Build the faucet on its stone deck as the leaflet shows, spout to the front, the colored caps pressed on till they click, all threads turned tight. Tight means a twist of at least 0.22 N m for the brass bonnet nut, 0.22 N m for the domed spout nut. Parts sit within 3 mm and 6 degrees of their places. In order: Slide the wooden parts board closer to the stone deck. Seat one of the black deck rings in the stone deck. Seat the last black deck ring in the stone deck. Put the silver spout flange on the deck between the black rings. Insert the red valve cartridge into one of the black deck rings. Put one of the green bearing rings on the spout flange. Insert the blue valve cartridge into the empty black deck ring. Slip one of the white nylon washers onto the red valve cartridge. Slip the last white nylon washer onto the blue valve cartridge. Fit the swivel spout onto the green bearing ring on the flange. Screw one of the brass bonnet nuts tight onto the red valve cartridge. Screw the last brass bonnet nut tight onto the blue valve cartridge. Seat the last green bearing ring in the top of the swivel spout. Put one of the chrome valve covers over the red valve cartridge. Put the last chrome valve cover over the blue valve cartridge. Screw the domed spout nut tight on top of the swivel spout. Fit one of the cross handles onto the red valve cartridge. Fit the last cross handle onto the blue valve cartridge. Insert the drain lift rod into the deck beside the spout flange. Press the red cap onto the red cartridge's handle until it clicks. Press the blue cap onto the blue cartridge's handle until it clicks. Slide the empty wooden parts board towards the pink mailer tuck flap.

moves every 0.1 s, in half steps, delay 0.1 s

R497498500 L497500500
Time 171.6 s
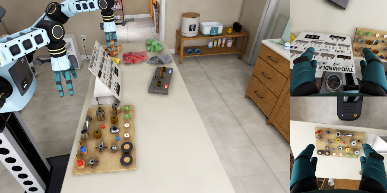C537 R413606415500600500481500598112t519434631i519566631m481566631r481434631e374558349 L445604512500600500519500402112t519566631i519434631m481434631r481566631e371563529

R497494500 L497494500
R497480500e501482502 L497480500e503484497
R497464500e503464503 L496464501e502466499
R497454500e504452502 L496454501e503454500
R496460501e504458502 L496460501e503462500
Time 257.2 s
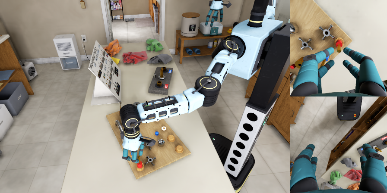C537 R608599584500600500430500429112t519434631i519566631m481566631r481434631e684551589 L479669372501600500464500407021t519519631i519481631m481481631r481519631e550607398

Lt500495500i500504500m500505500r500495500
hold
Lt500495500i500505500r500495500
Lt500495500i500505500m500505500r500495500
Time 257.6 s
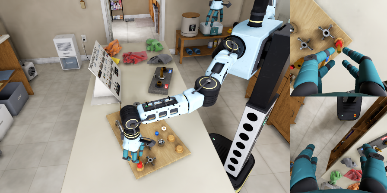C537 R608599584500600500430500429112t519434631i519566631m481566631r481434631e684551589 L479669372500600500464500407018t519517631i519483631m481483631r481517631e550607398

Lt500495500i500504500m500505500r500495500
Lt500495500i500505500m500505500r500495500
Lt500494500i500505500m500505500r500495500
Lt500500499i500499500m500505500r500495500
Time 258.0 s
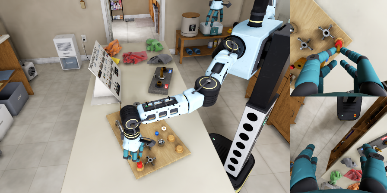C537 R608599584500600500430500429112t519434631i519566631m481566631r481434631e684551589 L479669372500600500464500407007t519511631i519488631m481489631r481511631e550607398

Li500500499m500505500r500495500
Lt500496499i500506498m500502499r500497499
Lt500492497i500511496m500507496r500493496
Lt500489496i500515494m500511493r500488493
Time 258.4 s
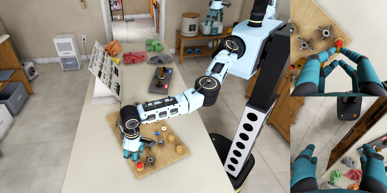C537 R608599584500600500430500429112t519434631i519566631m481566631r481434631e684551589 L479669372500600500464500407007t519510631i519488631m481493631r481507632e550607398

L503494500t500489496i500515494m500511494
L503480500t500490496
L504462502
L505446506t500491496
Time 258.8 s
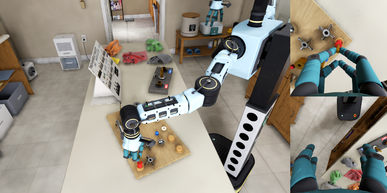C537 R608599584500600500430500429112t519434631i519566631m481566631r481434631e684551589 L479669372500600500464500407004t519508631i519488631m481494630r481505630e550607398

L507438518
L514444548
L518456581e538514483
L526470612500502500500
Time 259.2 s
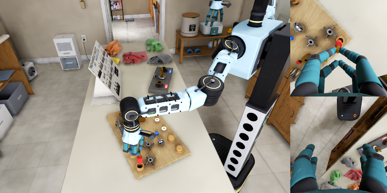C537 R608599584500600500430500429112t519434631i519566631m481566631r481434631e684551589 L479661373500600500464500407004t519508631i519488631m481494630r481505630e553606397

L530478632
L533484642
L534486646
L534488646e507510499
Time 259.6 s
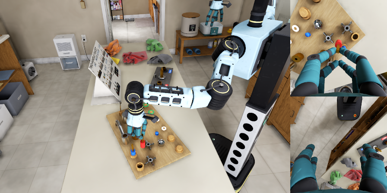C537 R608599584500600500430500429112t519434631i519566631m481566631r481434631e684551589 L483656393500600499463499407004t519508631i519488631m481494630r481505630e559609394

L533488648504502499500e495510504
L534488649e490508506
L534488649e481502508
L534488649e471496512
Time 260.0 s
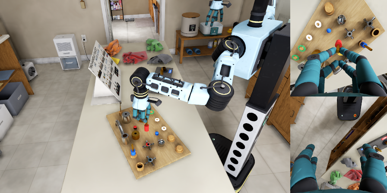C537 R608599584500600500430500429112t519434631i519566631m481566631r481434631e684551589 L487654416500600499463499407004t519508631i519488631m481494630r481505630e560610394

L533488648502502499500e457490518
L533488648e448484522
L533488648e439480530
L535488648
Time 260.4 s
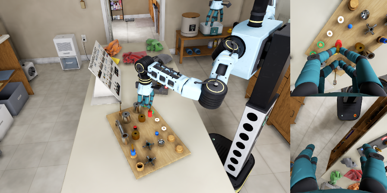C537 R608599584500600500430500429112t519434631i519566631m481566631r481434631e684551589 L492653439500600499462499407004t519508631i519488631m481494630r481505630e554609396

L535488648
L534486646503502500500
L534488646
L534488646
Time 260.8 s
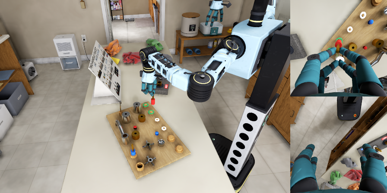C537 R608599584500600500430500429112t519434631i519566631m481566631r481434631e684550589 L496651462499600499462499408004t519508631i519488631m481494630r481505630e543603402

L534488649503502497500
L533488648
L533488648
L534486646
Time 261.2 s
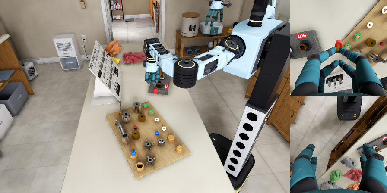C537 R608599584500600500430500429112t519434631i519566631m481566631r481434631e684550589 L501649485500600499461499408004t519508631i519488631m481494630r481505630e530595415

L534488646503502500500
L534490644e456452625
L531496633e466462625
L525516607e478474602
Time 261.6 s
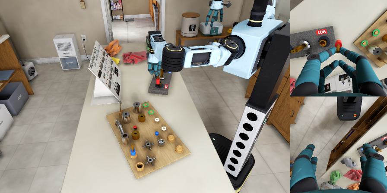C537 R608599584500600500430500429112t519434631i519566631m481566631r481434631e684550589 L505648505500600499460499408004t519508631i519488631m481494630r481505630e521587433

L518536574e486492574
L511542541e492504546
L505534519
L502522506
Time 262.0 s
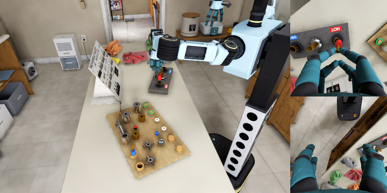C537 R608599585500600500430500429112t519434631i519566631m481566631r481434631e684551589 L508652522500600499460499408004t519508631i519488631m481494630r481505630e518585447

hold
hold
Lt500492497i500516493
L502500499
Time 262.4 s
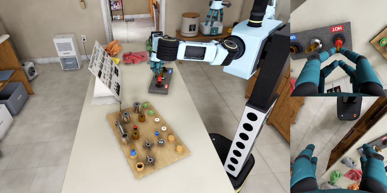C537 R608599584500600500430500429112t519434631i519566631m481566631r481434631e684551589 L509654523500600500460500408004t519508631i519488631m481494630r481505630e517585448

hold
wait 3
L502500499
hold
hold
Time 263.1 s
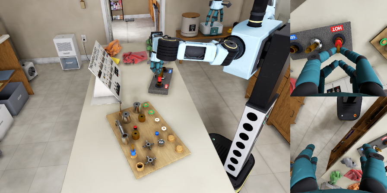C537 R608599584500600500430500429112t519434631i519566631m481566631r481434631e684551589 L508655523500600500460500408004t519509632i519489631m481494630r481505630e517586448

L500506497
L500512497
L500518497
L500518497
L502514499
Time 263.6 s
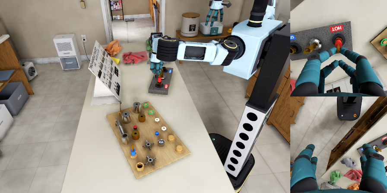C537 R608599584500600500430500429112t519434631i519566631m481566631r481434631e684551589 L508656522500600500460500408004t519509632i519489631m481494630r481505630e517586448

hold
hold
hold
hold
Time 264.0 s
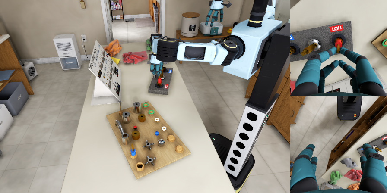C537 R608599584500600500430500429112t519434631i519566631m481566631r481434631e684551589 L508658522500600500460500408004t519509632i519489631m481494630r481505630e517587448

L502510499
L502520499
L502526499
L502524499t500493497i500512495m500508496r500492496
Lt500498499i500504499m500503499r500497499
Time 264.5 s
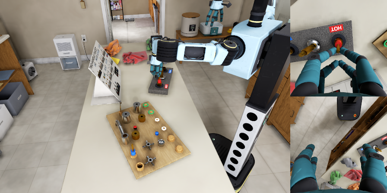C537 R608599584500600500430500429112t519434631i519566631m481566631r481434631e684551589 L508661522500600500460500408004t519509632i519489631m481494630r481505630e517588448

Lt500501500i500499500m500499500r500501500
L503502497t500503500i500497500m500497500r500503500
Lt500505500i500495500m500495500r500505500
Lt500510499i500491499m500491500r500509500
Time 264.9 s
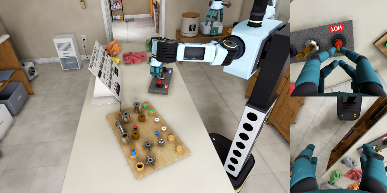C537 R608599584500600500430500429112t519434631i519566631m481566631r481434631e684551589 L508663522500600500460500408007t519510632i519487632m481492630r481507631e517588448

Lt500507500i500494500r500509501
Li500498500m500493501
Li500501500
Lr500502500
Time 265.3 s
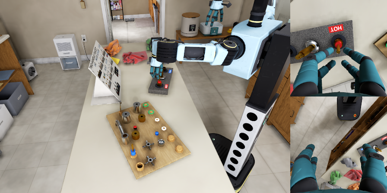C537 R608599584500600500430500429112t519434631i519566631m481566631r481434631e684551589 L508663522500600500460500408022t519519631i519480631m481484630r481516631e517589448

L502496499
L502484499
L502468499
L502454499
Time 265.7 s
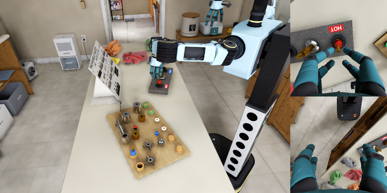C537 R608599584500600500430500429112t519434631i519566631m481566631r481434631e684551589 L508662522500600500460500408021t519519632i519481631m481482631r481518631e517588448

L502450499
L502460499
hold
hold
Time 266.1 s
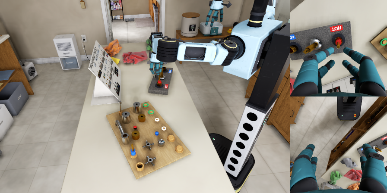C537 R608599584500600500430500429112t519434631i519566631m481566631r481434631e684551589 L508655522500600500460500408021t519519632i519481631m481482631r481518631e517587447

hold
hold
L500496487500502500500t500504500i500495500m500495500r500505500
L497494469500506500500
L490494435500510500500
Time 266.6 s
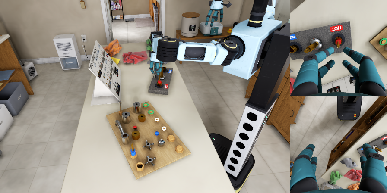C537 R608599584500600500430500429112t519434631i519566631m481566631r481434631e684551589 L508654522500600500460500409022t519519632i519481631m481482631r481518631e517586447

L486496405500514500500
L482498379500518500500m500499500
L479500366500520500500r500501500
L478500359498522501500
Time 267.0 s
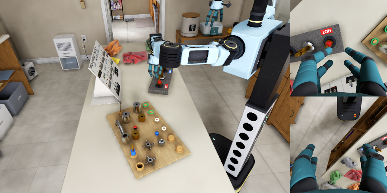C537 R608599584500600500430500429112t519434631i519566631m481566631r481434631e684551589 L506654510500600501454501411030t519523632i519477631m481478631r481522631e520589435

L478500359497522500500
L480500358497522500500
L478500359497522500500
L478508359497522500500e581550413
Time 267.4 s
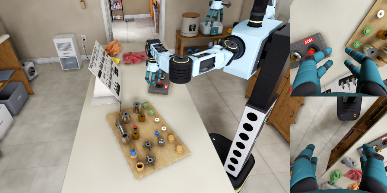C537 R608599584500600500430500429112t519434631i519566631m481566631r481434631e684551589 L502654488500600501443501418030t519523632i519477631m481477631r481523631e529595416

L479520363497522500500
L482546379497520500500
L487572401497516500500
L492588431498510501500
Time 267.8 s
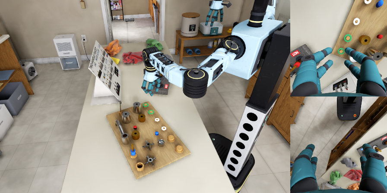C537 R608599584500600500430500429112t519434631i519566631m481566631r481434631e684551589 L499656467500600501434501425030t519523632i519477631m481477631r481523631e542603403

L495592457498506501500
L499572480
L501548492
L503526497
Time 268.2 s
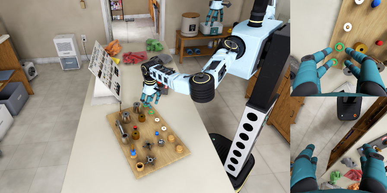C537 R608599584500600500430500429112t519434631i519566631m481566631r481434631e684551589 L497670458500600500431500428030t519523632i519477631m481477631r481523631e546604400

hold
hold
hold
hold
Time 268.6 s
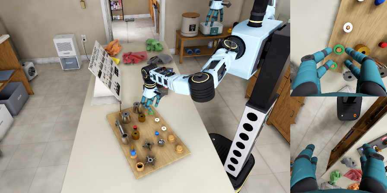C537 R608599584500600500430500429112t519434631i519566631m481566631r481434631e684551589 L497674457500600500431500428030t519523632i519477631m481477631r481523631e546604400

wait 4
L503514500
L503528497
L503542497
L503546497
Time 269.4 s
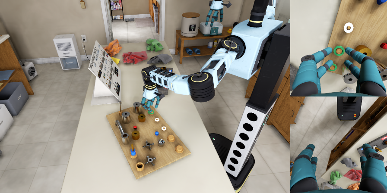C537 R608599584500600500430500429112t519434631i519566631m481566631r481434631e684551589 L497676457500600500431500428030t519523632i519477631m481477631r481523631e546604400

L502542499
L502532499
L502520499
hold
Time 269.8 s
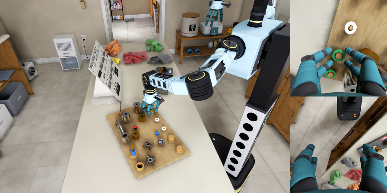C537 R608599584500600500430500429112t519434631i519566631m481566631r481434631e684551589 L497683457500600500431500428030t519523632i519477631m481477631r481523631e544603402

hold
Lt500493500i500506500m500505500r500494500
Lr500489500
L503498500t500493500i500506500m500505500r500495500
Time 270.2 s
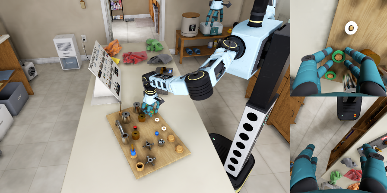C537 R608599584500600500430500429112t519434631i519566631m481566631r481434631e684551589 L497684457500600500431500428025t519520632i519479631m481479631r481521631e544603402

Lt500495500i500506500m500505500r500495500
Li500506500m500505500r500497500
Lt500497499i500503499m500502499r500497499
Lt500494497i500507497m500507497r500492497
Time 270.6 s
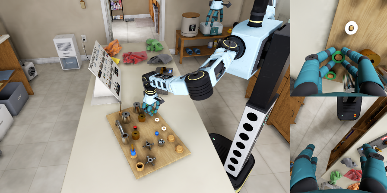C537 R608599584500600500430500429112t519434631i519566631m481566631r481434631e684551589 L497684457500600500431500428013t519514632i519485632m481484631r481515631e544603402

Lt500493497i500508497m500508497r500491497
L503496500i500508497
L503484500t500496499
L503468500
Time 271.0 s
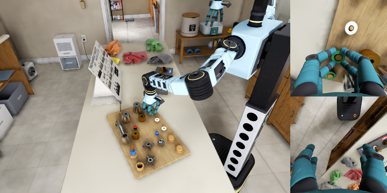C537 R608599584500600500430500429112t519434631i519566631m481566631r481434631e684551589 L497684457500600500431500428008t519511630i519487631m481486630r481512630e544603402

L501446502
L504426505
L507406520
L512394539500498500500
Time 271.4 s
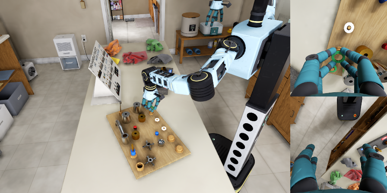C537 R608599584500600500430500429112t519434631i519566631m481566631r481434631e684551589 L497675458500600500431500428008t519511631i519487631m481486630r481512631e545603401

L519400573500496500500
L526416603499494498500
L534442628499494498500
L537462641500494500500
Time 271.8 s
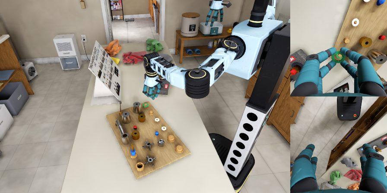C537 R608599584500600500430500429112t519434631i519566631m481566631r481434631e684551589 L499662466500600500432500427008t519511631i519487631m481486630r481512631e542601403

L540474647502492499500
L541480648502492499500
L539482650502492499500e427452619
L541484651502492499500
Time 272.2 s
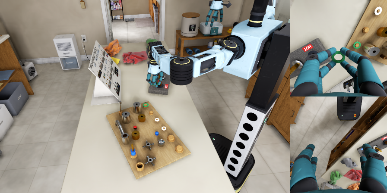C537 R608599584500600500430500429112t519434631i519566631m481566631r481434631e684551589 L505656492500600499435499424008t519511631i519487631m481486630r481512631e529595417

L539482650501492502500
L539482650501492502500
L539482650503492500500
L539484650503492500500e483474645
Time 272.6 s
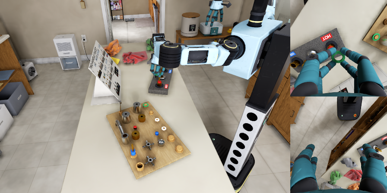C537 R608599584500600500430500429112t519434631i519566631m481566631r481434631e684551589 L511654515500600499438499421008t519511631i519487631m481486630r481512631e519588438

L540486647503492500500e496476644
L538492638503492500500
L530512611
L520534577503496500500
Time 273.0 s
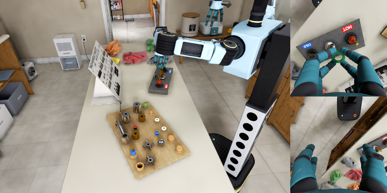C537 R608599584500600500430500429112t519434631i519566631m481566631r481434631e684551589 L517652538500600499442499419008t519511631i519487631m481486630r481512631e517585461

L512542542
L504536517
L501522504
L500512500
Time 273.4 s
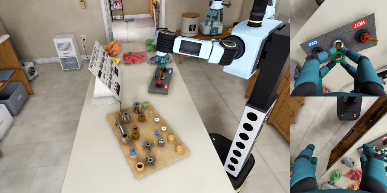C537 R608599585500600500430500429112t519434631i519566631m481566631r481434631e684551589 L518658546500600499443500418008t519511631i519487631m481486630r481512631e518587471

hold
hold
hold
hold
hold
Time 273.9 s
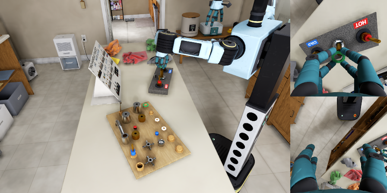C537 R608599584500600500430500429112t519434631i519566631m481566631r481434631e684551589 L518659546500600500443500418008t519511631i519487631m481486630r481512631e518588471

hold
L502500496
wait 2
L500498497
L500498497
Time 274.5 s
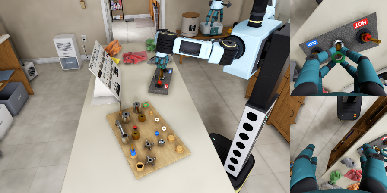C537 R608599584500600500430500429112t519434631i519566631m481566631r481434631e684551589 L518659546500600500443500418008t519511631i519487631m481486630r481512631e518588471

hold
hold
L502508496
L502516496
L500526494
